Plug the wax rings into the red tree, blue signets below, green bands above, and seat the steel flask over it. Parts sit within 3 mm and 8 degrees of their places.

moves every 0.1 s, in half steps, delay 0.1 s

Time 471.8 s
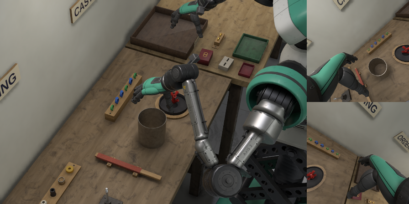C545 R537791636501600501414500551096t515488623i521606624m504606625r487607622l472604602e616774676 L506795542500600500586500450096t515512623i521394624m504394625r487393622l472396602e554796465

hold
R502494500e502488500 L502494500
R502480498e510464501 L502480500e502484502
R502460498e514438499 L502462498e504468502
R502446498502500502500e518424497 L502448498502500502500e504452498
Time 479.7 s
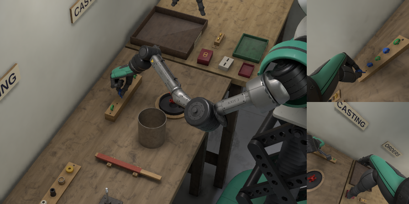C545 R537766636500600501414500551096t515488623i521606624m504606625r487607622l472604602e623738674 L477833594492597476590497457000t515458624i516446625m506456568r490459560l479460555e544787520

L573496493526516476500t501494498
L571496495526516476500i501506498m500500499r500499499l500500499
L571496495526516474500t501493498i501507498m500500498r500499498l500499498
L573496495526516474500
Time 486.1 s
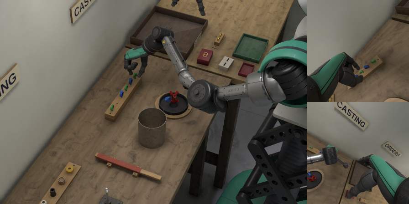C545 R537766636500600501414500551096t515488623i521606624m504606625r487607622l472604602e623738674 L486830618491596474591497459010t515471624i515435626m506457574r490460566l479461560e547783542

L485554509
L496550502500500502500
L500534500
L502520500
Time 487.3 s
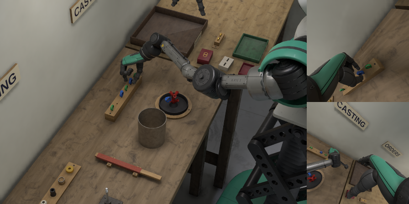C545 R537766636500600501414500551096t515488623i521606624m504606625r487607622l472604602e623738674 L482842621486594469592500461007t515469625i515438626m506457574r490460566l479461560e552780552

Lt500495500i501507500
Lt500495500i501507500
Lt500495500i501507499
L500496500t500495500
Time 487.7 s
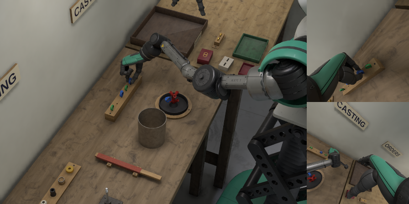C545 R537766636500600501414500551096t515488623i521606624m504606625r487607622l472604602e623738674 L482842621486594469592500461000t515463625i517446626m506457574r490460566l479461560e552780552

L500482500t500497499i500505499
L502464500t501495498i501506498m500500497r500500498l500500498
L512456495498506504500r500500497l501500497
L525456488497514508500t501494498i501507498m500500497e480520444
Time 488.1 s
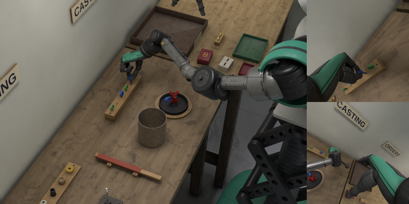C545 R537766636500600501414500551096t515488623i521606624m504606625r487607622l472604602e623738674 L482837621486594469592501461000t515462624i517450625m506457573r490460565l478461559e551780551

L542466479497522514500t501493498m500500497r500500497l501499497
L554478474495528516500i501508497m500500497r500500497
L560484470495530518500t501491497m500500497l500500498
L562486470495532520500i501507497m500500497r500500497l500500498
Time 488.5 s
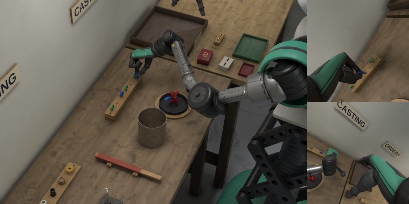C545 R537766636500600501414500551096t515488623i521606624m504606625r487607622l472604602e623738674 L491830617471591471584509446000t515463625i517451625m506457569r490460561l479460555e547786537

L562486470495532520500i501506498m500500497r500499498
L562486472493532518500i501505498r500499498l500499498
L562486472493532518500t501489497m500499498e497500434
L562486472495532518500i501506498r499499499l500499499
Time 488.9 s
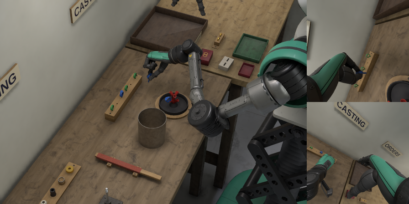C545 R537766636500600500414500551096t515488623i521606624m504606625r487607622l472604602e623738674 L503827611453585476567517428000t515463625i517452625m506457566r490459559l479460553e547790521

L560488470495532518500
L560490470495532518500i501505498r500499499
L558490470495530518500r500499499
L556494472495530518500
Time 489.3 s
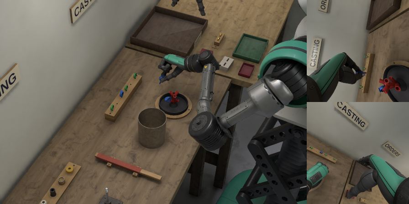C545 R537766636500600501414500551096t515488623i521606624m504606625r487607622l472604602e623738674 L515824605437577486546522414000t515463625i517452625m506456565r490458558l478459552e547790507

L556500472495532520500i501506498e502486444
L554504472495532520500e504482446
L552510472495532518500e508484448
L552516474497530518500t501491498i500505498e512486451
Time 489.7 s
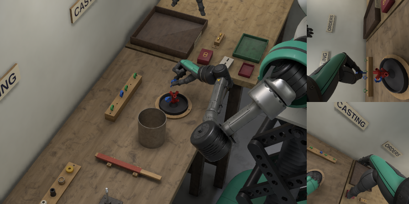C545 R537766636500600501414500551096t515488623i521606624m504606625r487607622l472604602e623738674 L526823600425567500522524405000t515462625i518452625m506456565r490458557l478459552e547787495

L552528474497530518500t501492498m500500501r500500501
L548536475495532518500t501493498i500504498m500500502l500500501
L540542479495530518500r500501502
L529544482497526516500m500500502l501501502
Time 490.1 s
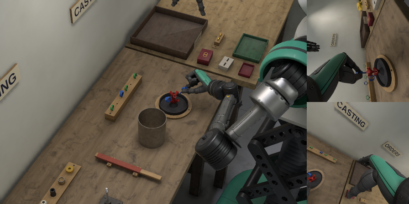C545 R537766636500600501414500551096t515488623i521606624m504606625r487607622l472604602e623738674 L536829595419556516497522403000t514463625i517452625m506456566r490458558l478459553e550785485

L511540491497516510500
L494534500498508504500r500500501
L490520505
L492510503
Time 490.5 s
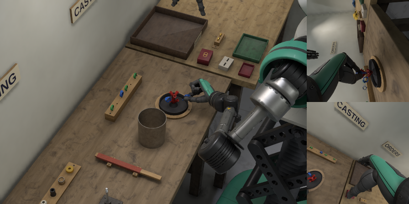C545 R537766636500600501414500551096t515488623i521606624m504606625r487607622l472604602e623738674 L537837594417551523485520403000t514464625i517452624m506456567r490459560l479460554e552785482

hold
hold
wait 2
L500500502
L498502504500500504500
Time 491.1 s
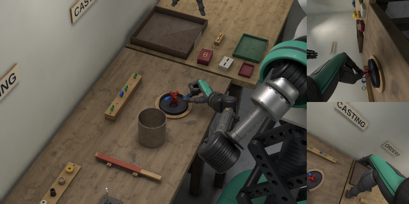C545 R537766636500600501414500551096t515488623i521606624m504606625r487607622l472604602e623738674 L537838594418552523485520403000t514464625i517452624m506456567r490459560l479460555e552785483

L495502508501498508500
L495504510501496508500
L495504510499496508500
L493506508500498506500
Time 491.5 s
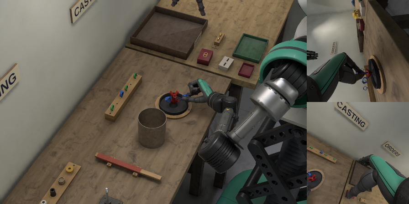C545 R537766636500600501414500551096t515488623i521606624m504606625r487607622l472604602e623738674 L536838595415548522486520403000t514464625i517452624m506456567r490459560l479460555e553787484

L492506505
L492506503
L494506504
L494508504
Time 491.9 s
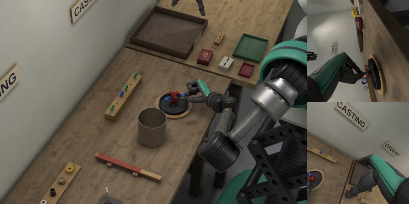C545 R537766636500600501414500551096t515488623i521606624m504606625r487607622l472604602e623738674 L534839597414546522486520403000t514464625i517452624m506456568r490459560l479460555e553788486

L494508504
L494508502
L494508502
L496506502
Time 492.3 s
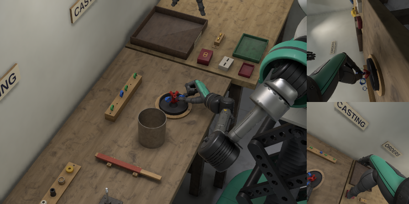C545 R537766636500600501414500551096t515488623i521606624m504606625r487607622l472604602e623738674 L533841597414546522486520403000t514464625i517452624m506456568r490459560l479460555e553789487

hold
L500500500
hold
hold
Lt500495499i500502500
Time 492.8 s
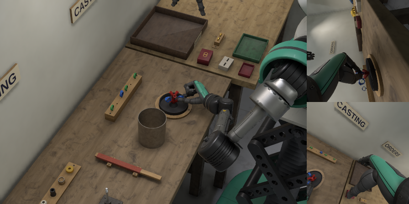C545 R537766636500600501414500551096t515488623i521606624m504606625r487607622l472604602e623738674 L532842598414546522486520403000t514464625i517452624m506456568r490459560l479460555e553789487

Lt500499500i500501500
Lt500501500i500499500
Lt500502500i500499500
Lt500503500
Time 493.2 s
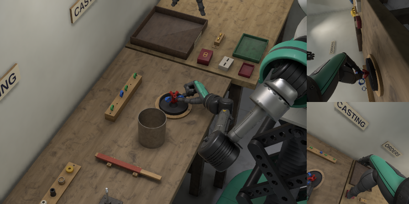C545 R537766636500600501414500551096t515488623i521606624m504606625r487607622l472604602e623738674 L532842598414546522486520403000t514464625i517451625m506456568r490459560l479460555e553789487

Lt501505499i499491501m500500503r500500502l500500502
Lt501509499i498486501m500501504r500501503
L500500500i498487500m500501505r500502503l500500503
Lt500503500i499492500m500500502r500501503
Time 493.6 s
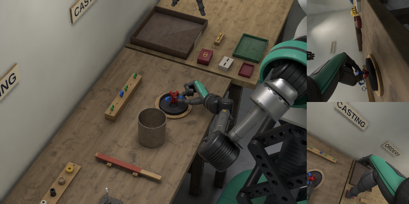C545 R537766636500600501414500551096t515488623i521606624m504606625r487607622l472604602e623738674 L532842598414546522486520403004t515469625i516444625m506456570r490459562l479460556e553789487

Lt500499500m500500502l500500502
L506494498m500500502r500500502
L521482493t500498500e496492494
L529464486500498498500r500500501l500501501
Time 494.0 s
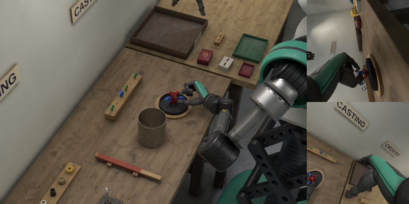C545 R537766636500600501414500551096t515488623i521606624m504606625r487607622l472604602e623738674 L533841598414546522486520403011t515472624i515436625m506457573r490460565l478460558e553789487

L518444477503490492500
L498430468505482486500
L475422462507476480500l501500500
L463420461508472478500
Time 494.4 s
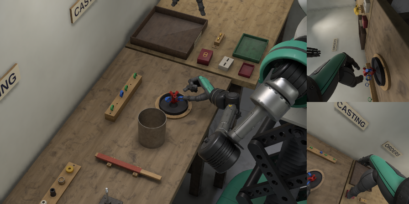C545 R537766636500600501414500551096t515488623i521606624m504606625r487607622l472604602e623738674 L536831593415550517494522403010t515471624i515436625m506457574r490460566l478461559e552785483

L457420461508472476500
L457420461508472476500e483452479
L457422461508470476500e483452481
L456428467508470476500e485458487
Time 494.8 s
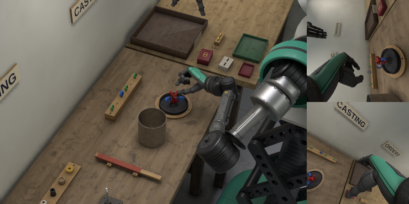C545 R537766636500600501414500551096t515488623i521606624m504606625r487607622l472604602e623738674 L527815584423563504517526405010t515471624i515436625m506457574r490460566l479461559e550776477

L454442475508472476500
L449460484508472476500
L444478498508470476500
L439496512508470476500
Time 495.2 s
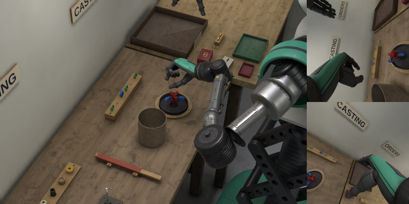C545 R537766636500600501414500551096t515488623i521606624m504606625r487607622l472604602e623738674 L518803578435576493541527413010t515471624i515436625m506457574r490460566l479461559e547769475

L434516523508472476500
L431532533508472478500
L429542541508470478500
L429548545508470476500e481528575
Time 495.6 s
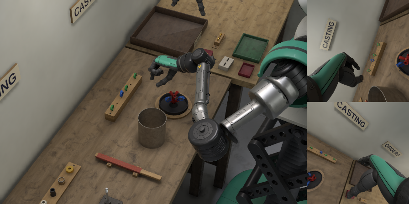C545 R537766636500600501414500551096t515488623i521606624m504606625r487607622l472604602e623738674 L505806582452586485562522425010t515471624i515436625m506457574r490460566l479461559e543773485

L429550545510472477500
L427550545510472479500
L427550545510472479500
L427552545510472479500
